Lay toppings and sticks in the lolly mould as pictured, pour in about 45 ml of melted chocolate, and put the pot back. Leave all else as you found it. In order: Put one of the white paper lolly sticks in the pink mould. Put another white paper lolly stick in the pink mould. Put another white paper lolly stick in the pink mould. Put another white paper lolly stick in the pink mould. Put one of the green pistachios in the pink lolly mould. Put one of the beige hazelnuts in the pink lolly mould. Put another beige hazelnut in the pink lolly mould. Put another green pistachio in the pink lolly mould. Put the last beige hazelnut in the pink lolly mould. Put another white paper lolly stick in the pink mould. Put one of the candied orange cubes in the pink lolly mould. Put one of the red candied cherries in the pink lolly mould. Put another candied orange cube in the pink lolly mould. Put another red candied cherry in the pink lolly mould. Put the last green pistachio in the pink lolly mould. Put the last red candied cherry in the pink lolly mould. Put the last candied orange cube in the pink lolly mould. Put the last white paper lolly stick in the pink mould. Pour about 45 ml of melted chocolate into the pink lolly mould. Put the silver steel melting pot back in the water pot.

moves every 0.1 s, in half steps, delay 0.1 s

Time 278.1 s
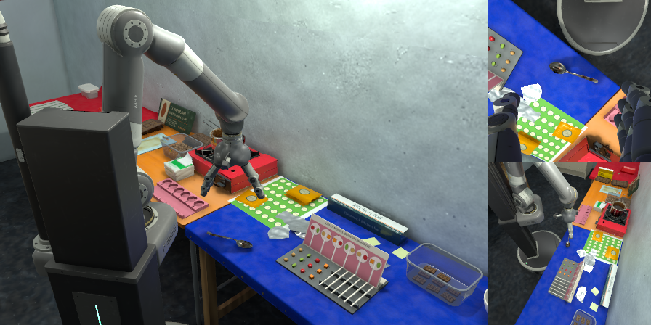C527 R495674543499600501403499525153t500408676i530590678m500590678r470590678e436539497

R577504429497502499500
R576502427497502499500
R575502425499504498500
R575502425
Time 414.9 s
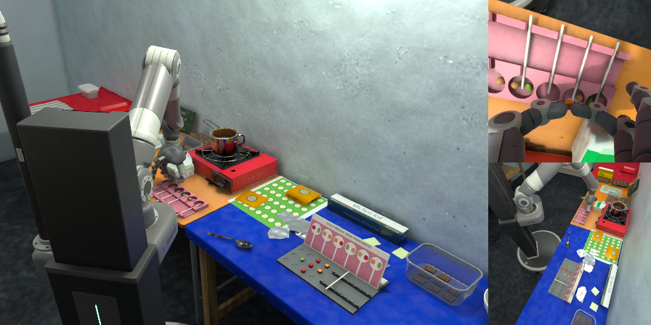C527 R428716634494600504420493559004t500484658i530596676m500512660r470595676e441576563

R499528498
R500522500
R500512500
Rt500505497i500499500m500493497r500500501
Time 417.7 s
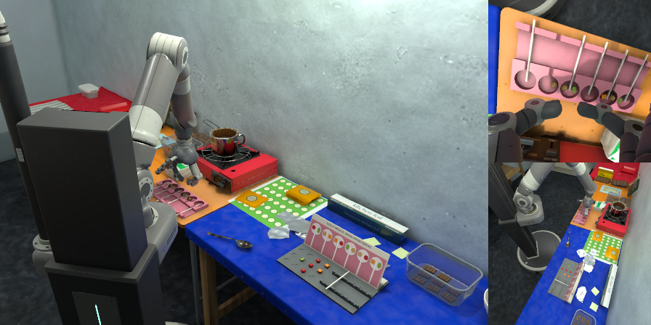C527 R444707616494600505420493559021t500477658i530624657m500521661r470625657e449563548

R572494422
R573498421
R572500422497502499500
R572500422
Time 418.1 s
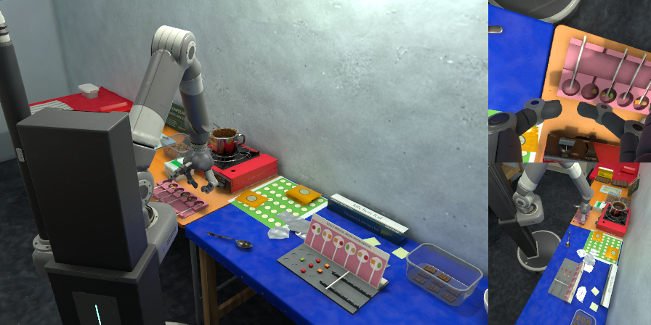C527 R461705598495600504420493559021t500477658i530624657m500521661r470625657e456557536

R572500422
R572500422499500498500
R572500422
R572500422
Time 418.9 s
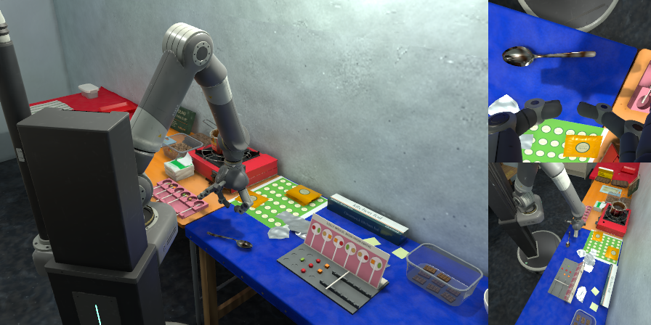C527 R493706563496600504420494560021t500477658i530624657m500521661r470625657e468553515

R573498421
R573498424499500498500
R572500422499500498500
R572502422
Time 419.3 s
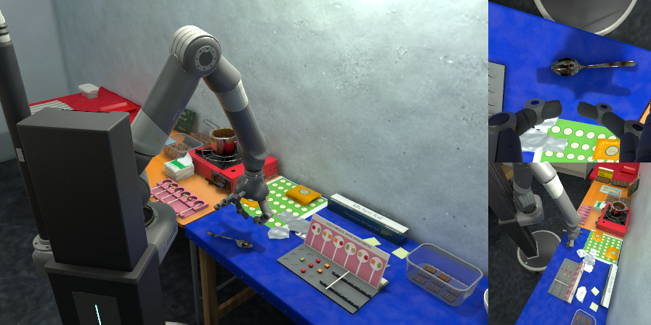C527 R509705546496600503420495560021t500477658i530624657m500521661r470625657e474554505

R573502424
R570508423
R570516423
R571524425496502497500
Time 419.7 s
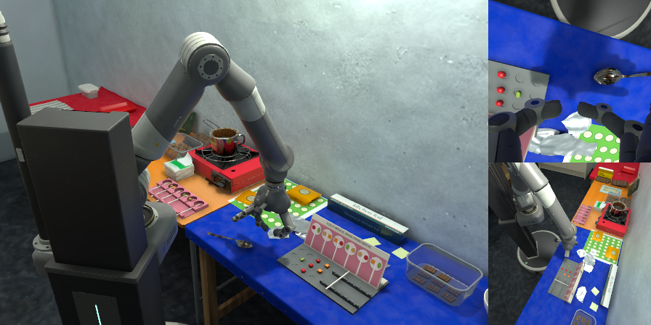C527 R523706531496600503420495560021t500477658i530624657m500521661r470625657e480556496

R569530426
R563536433499500498500
R557540438
R542532454
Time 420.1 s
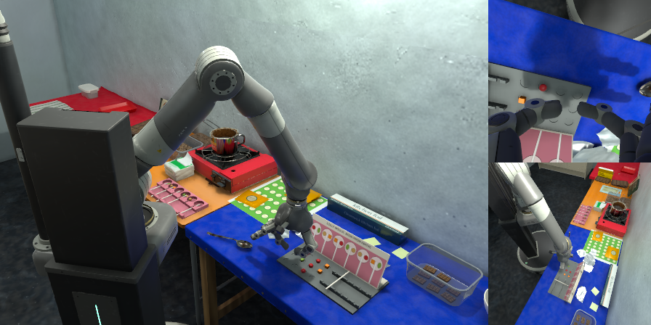C527 R540713512496600502420496560021t500477658i530624657m500521661r470625657e489563488

R528522469
R514510487
hold
R500498500
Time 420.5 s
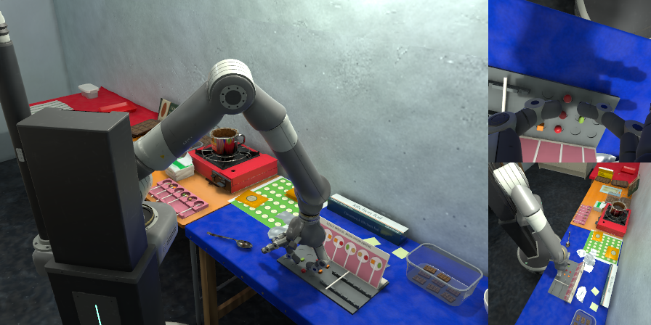C527 R547718505497600502420496560021t500477658i530624657m500521661r470625657e495569484

hold
R500500500
hold
R500508500
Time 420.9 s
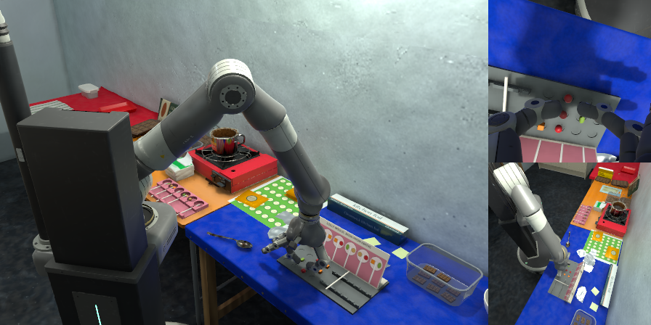C527 R547718505497600502420497560021t500477658i530624657m500521661r470625657e495568484

R500520500
R501528502
R501526502
R500518500
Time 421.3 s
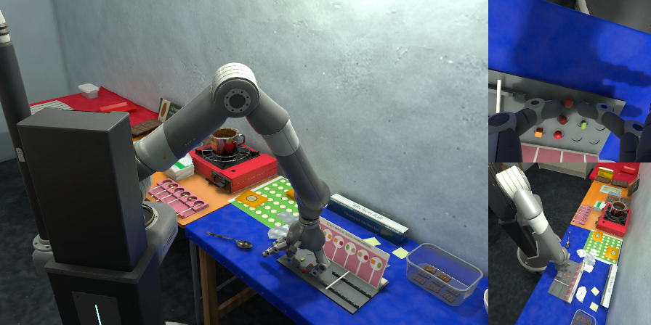C527 R547723505497600502420496560021t500477658i530624657m500521661r470625657e497571485

R500508500
hold
hold
Rt500505499m500495499
Rt500506500m500494500
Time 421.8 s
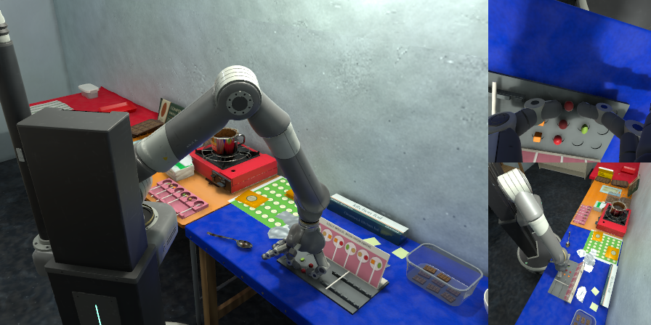C527 R547724505497600502420497560021t500477658i530624657m500521661r470625657e498573485

hold
Rt500504500m500495500
Rt500503500m500494500
Rt500500499m500498500
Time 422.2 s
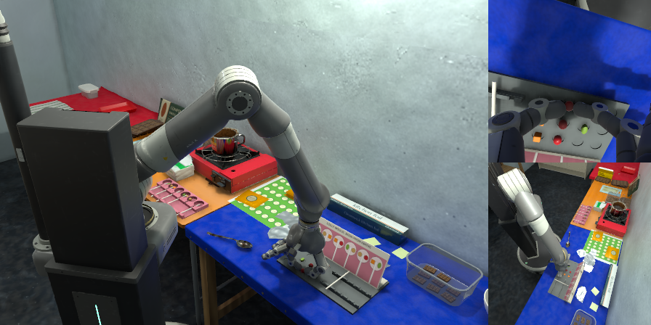C527 R547724505497600502420497560009t500482658i530624657m500515661r470625657e498573485

Ri500499501m500498498r500498502
Ri500497503r500494505
Rt500502499i500496504m500496498
Ri500496504m500497499
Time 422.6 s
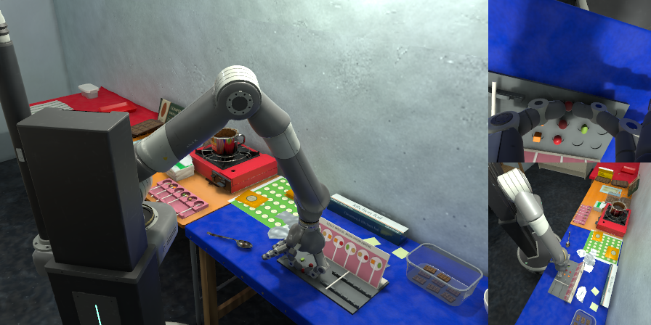C527 R547724505497600502420497560009t500482658i530623659m500513660r470621660e498572485

R500498500r500495504
R500492500i500498502r500495504
R500484500
R500476500
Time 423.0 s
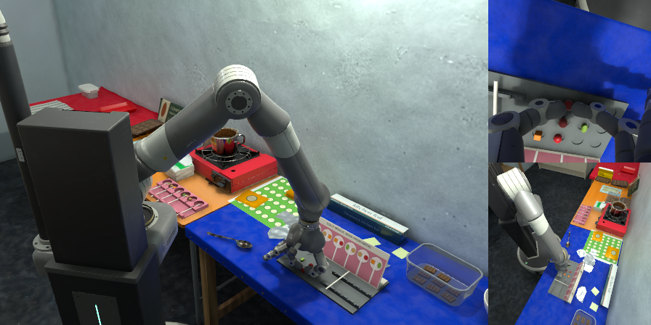C527 R547723505497600502420497560007t500483658i530619662m500513660r470615665e498572485

R500470500
R500472500
R499478498
R499488498
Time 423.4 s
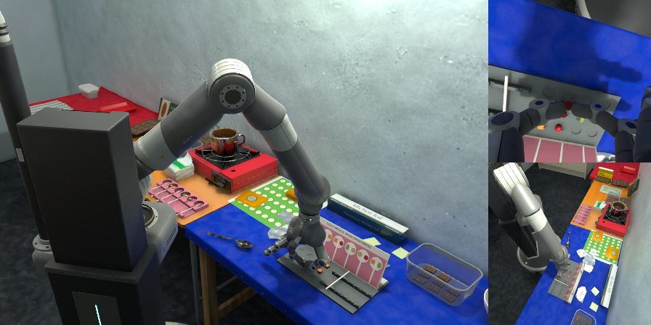C527 R547717505497600502420497560007t500483658i530617664m500513660r470614666e495568484

hold
hold
R489492514
R476482529
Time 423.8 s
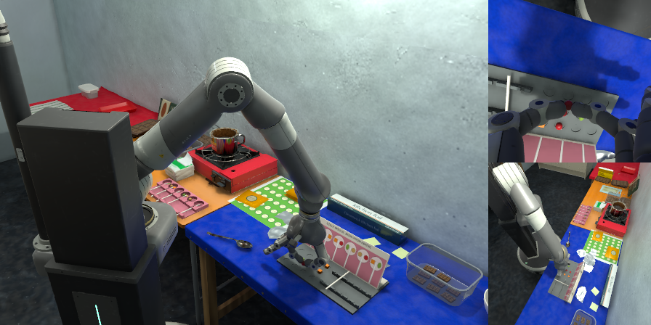C527 R547716505497600502420497561007t500483658i530617664m500513660r470614666e494568484

R458472546
R444466559
R436466570
R431472574
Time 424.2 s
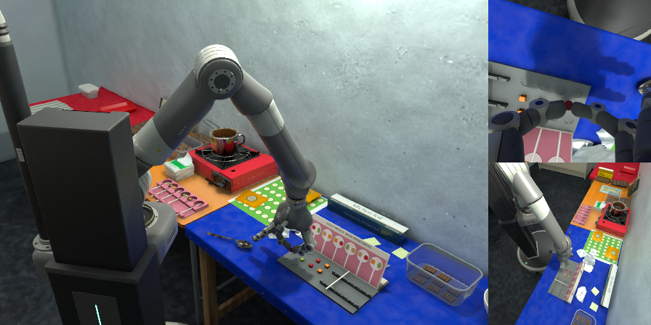C527 R537710516498600502420497560007t500483658i530617664m500513660r470614666e487561489

R429480575501500502500
R430486577
R430492577
R428496578
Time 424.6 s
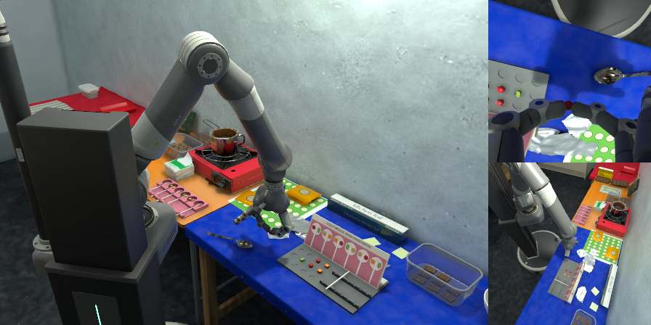C527 R521706533498600502420497561007t500483658i530617664m500513660r470614666e478555498

R428498578
R428500578
R428500578501498502500
R427500576
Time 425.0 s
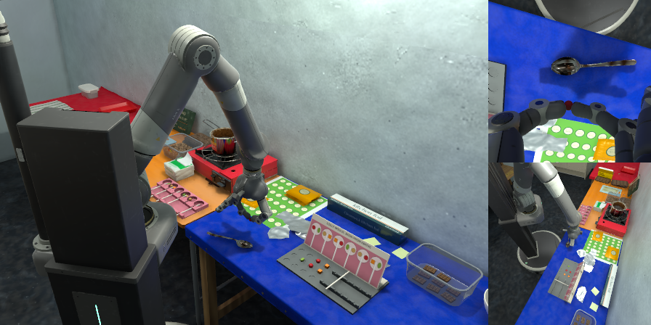C527 R505705551497600502420497560007t500483658i530617664m500513660r470614666e472553508

R430500577501500502500
R429500580
R428500578
R427500576
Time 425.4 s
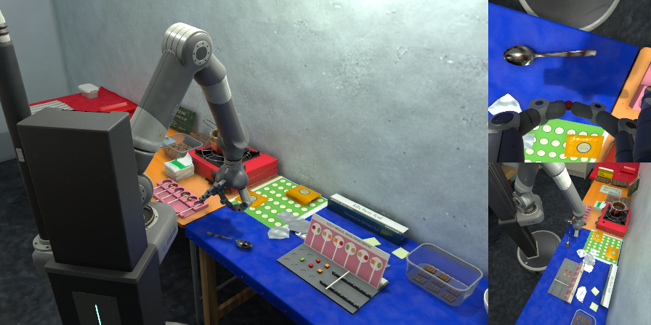C527 R489706568497600502420496560007t500483658i530617664m500513660r470614666e467553518

R428500578503500501500
R428500578
R427500576501498502500
R428500578
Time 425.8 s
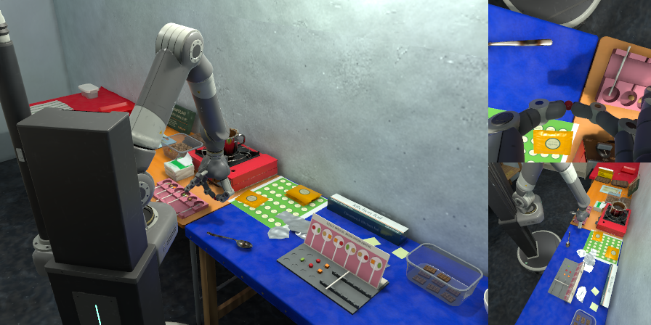C527 R473706585496600503420496560007t500483658i530617664m500513660r470614666e461555528

R429500580
R430500577503500501500
R430500577
R427500576
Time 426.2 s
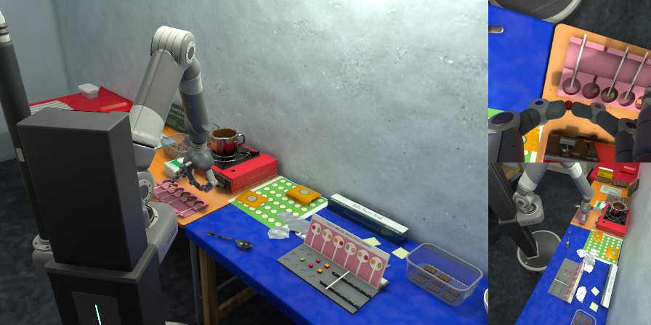C527 R457706603496600503420495560007t500483658i530617664m500513660r470614666e455558538

R428500578501498502500
R430502577
R430506577
R428510578503500501500
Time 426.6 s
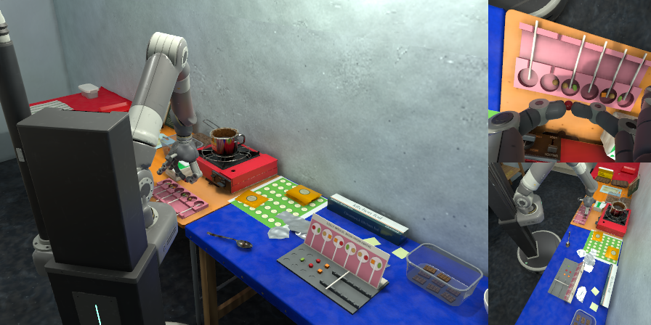C527 R441706620495600503420494560007t500483658i530617664m500513660r470614666e448564549

R429518575
R433524574
R436530570
R442534565
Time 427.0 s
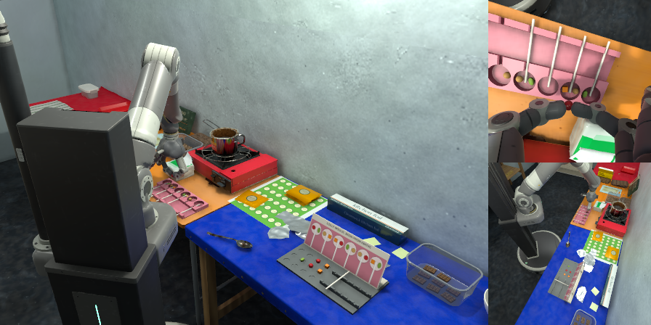C527 R425710637495600503420494560007t500483658i530617664m500513660r470614666e441574561

R456528547
R472518531
R487506515
R497502504
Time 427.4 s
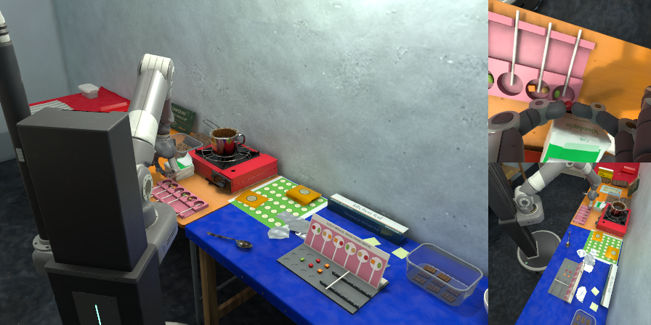C527 R417716646495600503420494560007t500483658i530617664m500513660r470614666e435583569

hold
hold
hold
hold
R500512500
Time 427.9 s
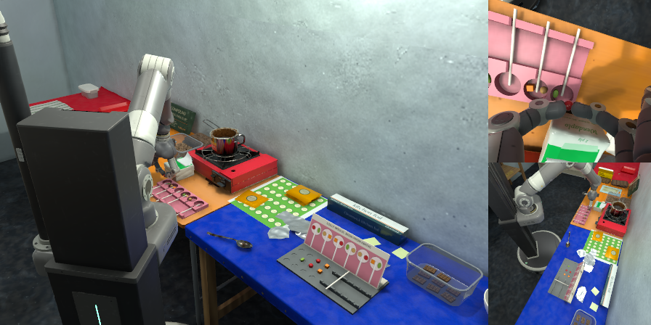C527 R417716647495600504420494559007t500483658i530617664m500513660r470614666e435584569

R500524500501500502500
R500526500
R500522500
R500512500
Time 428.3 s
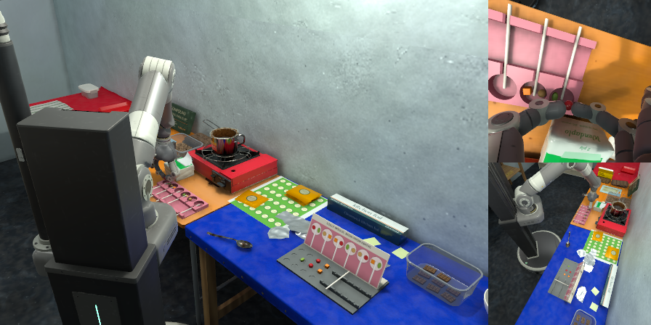C527 R417720647494600504420493559007t500483658i530617664m500513660r470614666e435586571

Ri500501499m500499500
Rt500501500
R499500498t500499500i500501500m500501500
Rt500497500m500502500
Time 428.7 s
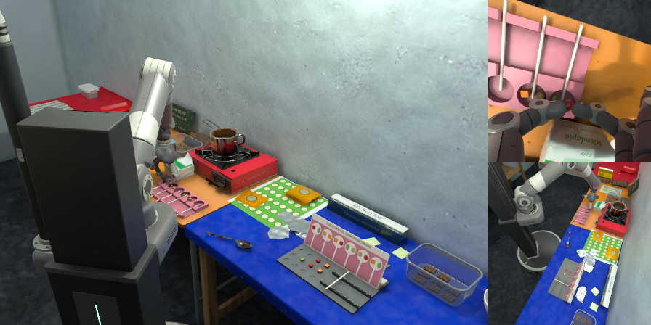C527 R417722647494600504420493559007t500483658i530616665m500513660r470614666e435587571

Rt500496500m500504500
Rt500496500i500504497m500506500r500504497
Ri500506495m500505500r500507494
Ri500506495r500508493
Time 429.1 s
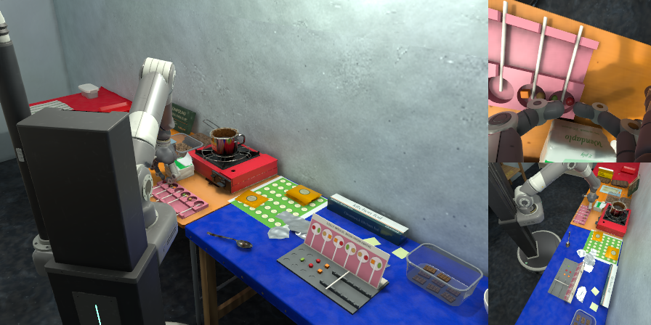C527 R416722646494600504420493559014t500480658i530618663m500516660r470614665e435587571

Rr500507494
Ri500504496
Rr500503498
Ri500504497
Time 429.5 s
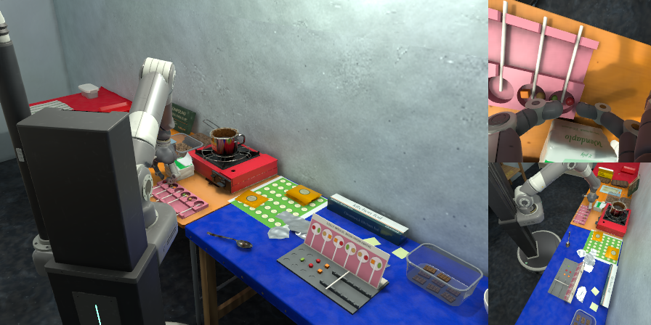C527 R416722646494600504420493559018t500478658i530622660m500519660r470624658e435587571

Ri500505496
Ri500504497
hold
R500496500
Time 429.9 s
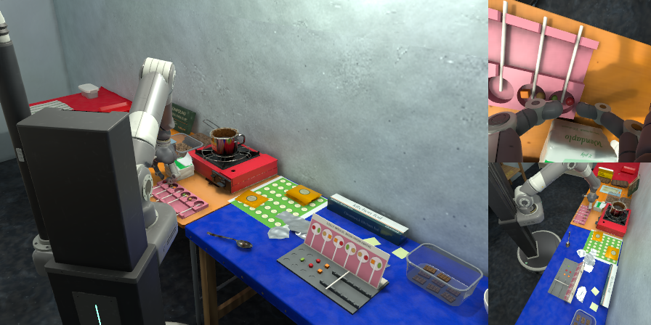C527 R416722646494600504420493559018t500478658i530625657m500519660r470625657e435587571

R504482498
R509466491t500498500m500502500
R529456473
R551456454499498498500t500499500
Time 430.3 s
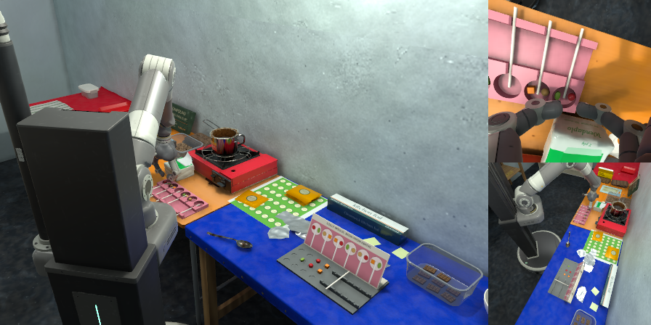C527 R418716645494600505420493559020t500477658i530625657m500520660r470625657e436584569

R567458440
R572462433498496501500
R576472431498496501500
R580482429497498499500
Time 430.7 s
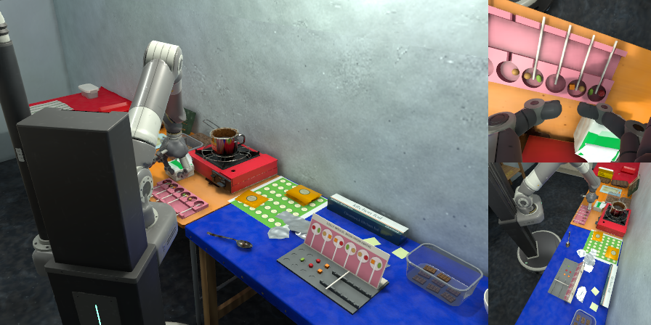C527 R433708632494600505418493557022t500477658i530625657m500521660r470625657e443572559

R579490428497496499500
R581494427
R581498427497496499500
R581500427497496499500
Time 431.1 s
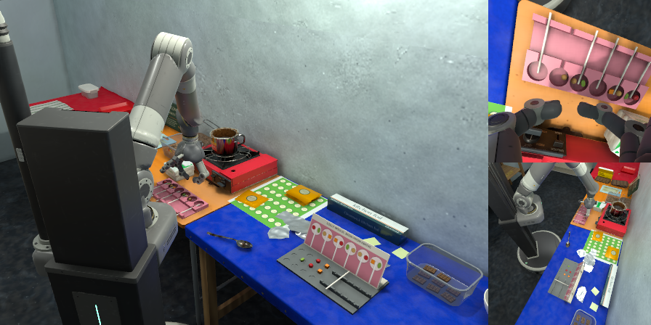C527 R451705615495600504417493555022t500477658i530625657m500521660r470625657e452564547

R579500428500496500500
R581500427500496500500
R581500427497496499500
R580500429497496499500
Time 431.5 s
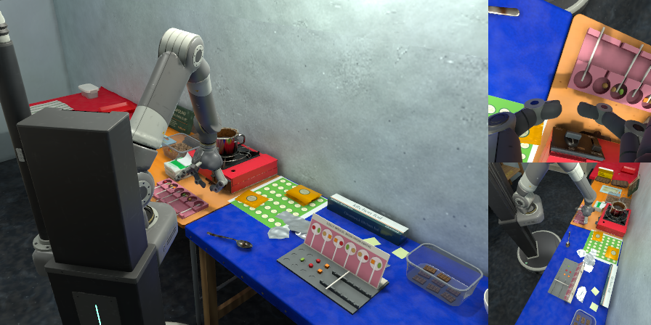C527 R469705599495600504415493552022t500477658i530625657m500521660r470625657e460560537

R579500428
R581500427499498498500
R581500427499496498500
R579500428
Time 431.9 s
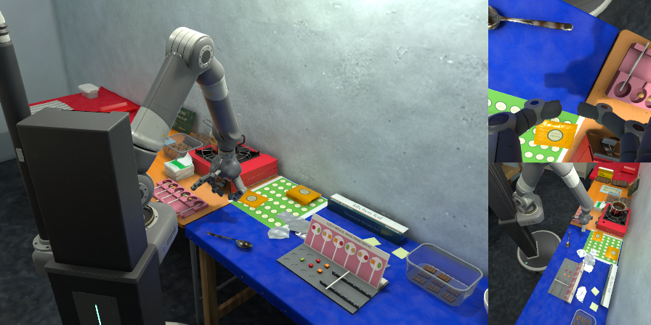C527 R487706583495600503413494550022t500477658i530625657m500521660r470625657e468557527

R579500428497496499500
R581500427497496499500
R581500429499496498500
R581500427
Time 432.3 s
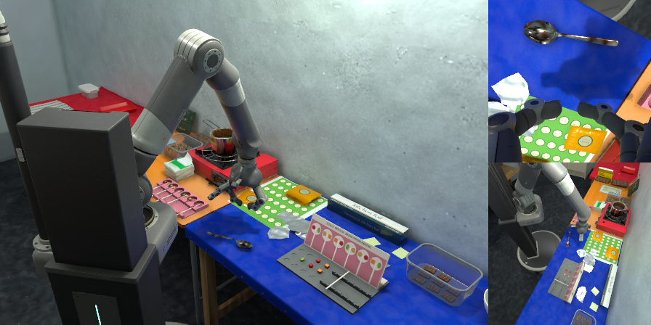C527 R504706567495600503412495547022t500477658i530625657m500521660r470625657e474557516

R579500428500496500500
R579500428
R581502427499498498500
R581500427499496498500
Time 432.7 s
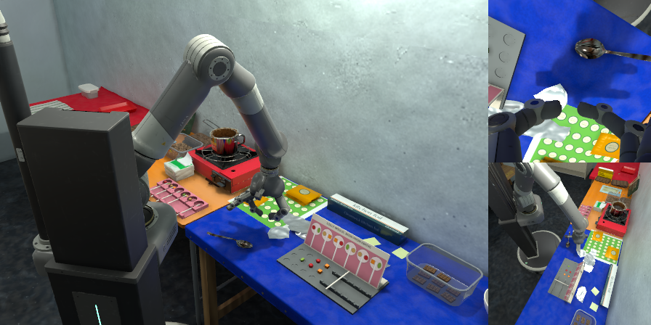C527 R522706550495600503411495545022t500477658i530625657m500521660r470625657e481559506

R579500428497496499500
R580502429499496498500
R580508429499496498500
R579514428499496498500
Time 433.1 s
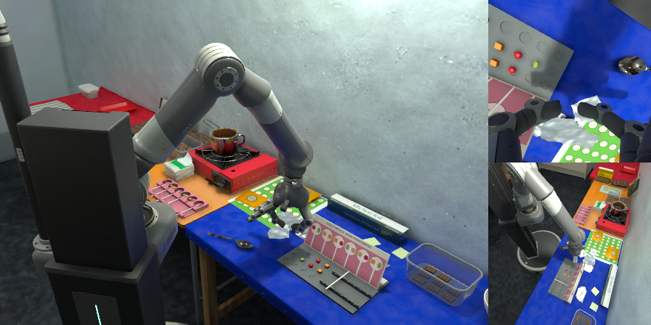C527 R540706534496600502409495541022t500477658i530625657m500521660r470625657e487562497

R578524430
R576530431499498498500
R571538436499498498500
R563540442499498498500
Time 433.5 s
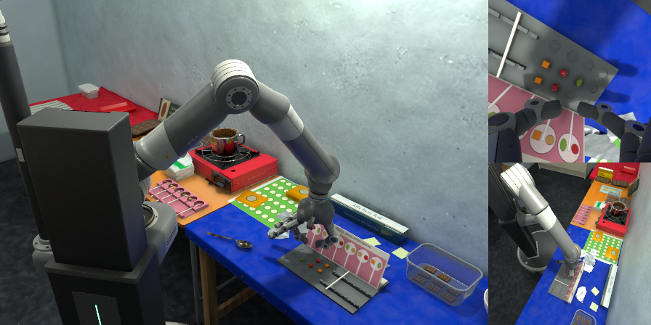C527 R557712519496600502408496539022t500477658i530625657m500521660r470625657e496570489

R548534456
R531522472
R514510487
hold
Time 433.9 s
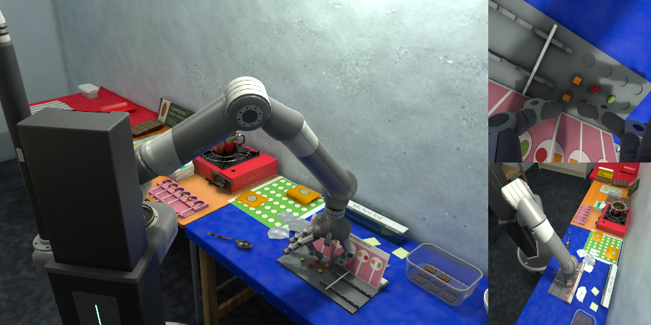C527 R567718510496600502408496538022t500477658i530625657m500521660r470625657e503579485

hold
hold
R500514500500494500500
R500526500500488500500
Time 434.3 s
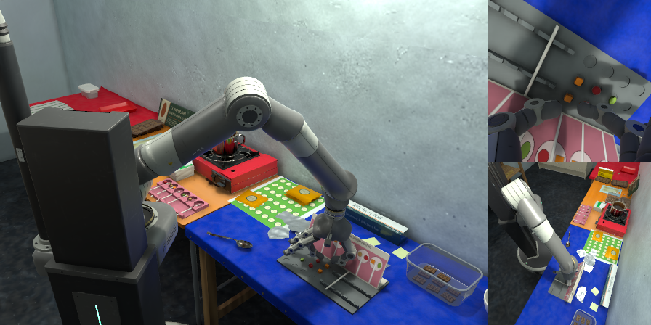C527 R567718510497600501408496538022t500477658i530625657m500521660r470625657e503579485

R499528498
R499522498
R498514501500498500500
hold
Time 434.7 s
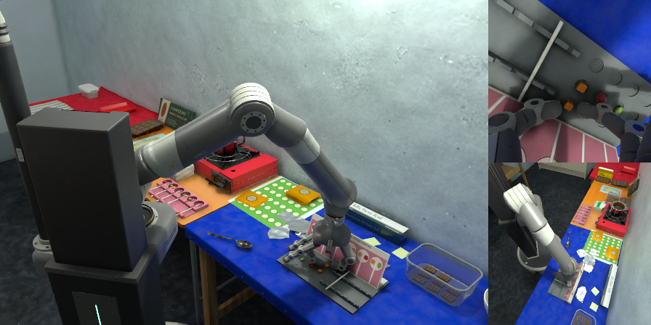C527 R566724510496600501406496533022t500477658i530625657m500521660r470625657e506583484

hold
hold
Rt500505500m500495500
hold
R500500500500500500500t500505500m500495500
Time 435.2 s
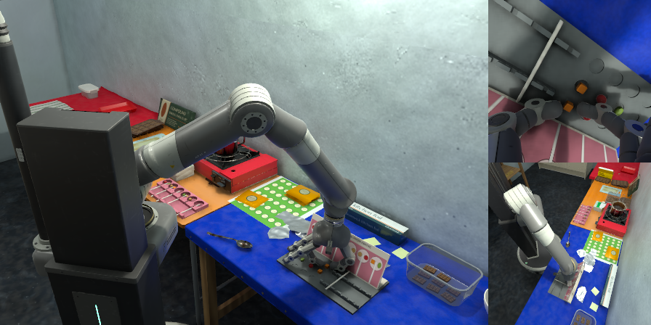C527 R566725510497600501406496533018t500479658i530625657m500519660r470625657e506583484

Rt500504500m500495500
Rm500495500
Rt500499500m500498500
Rt500500499i500498502m500497498
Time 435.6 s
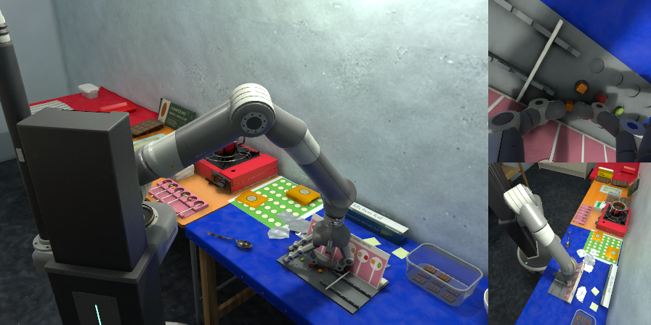C527 R566725510497600501406496533009t500482658i530625657m500515661r470625657e506583484

Rt500502498i500493506m500494496r500496504
Rt500505497i500493506m500491495r500491507
Ri500492506r500491507
R500498500t500506497i500492506r500492506
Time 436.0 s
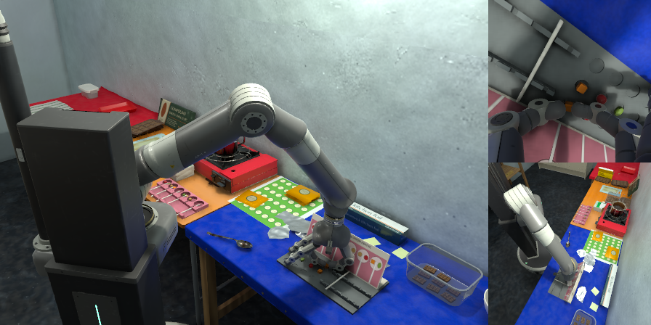C527 R566725510497600501406496533007t500482657i530619662m500512659r470618662e506583484

R500492500i500492506m500492497r500492506
R500484500i500492505r500492505
R500476500i500492505r500492505
R500470500t500506498i500492505m500492496r500492505
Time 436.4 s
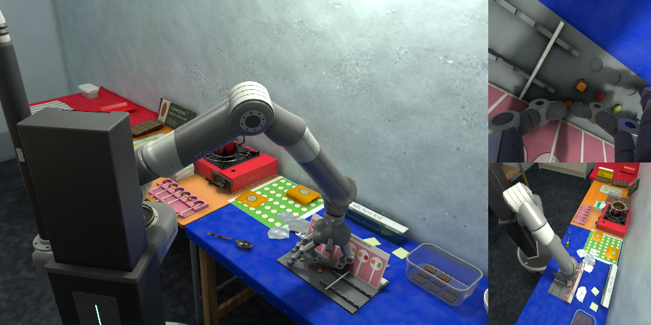C527 R567722510497600501406496533005t500483657i530609669m500511660r470608669e505582484

R500472500i500492505r500492505
R500478500i500492505r500493504
R498488501
hold
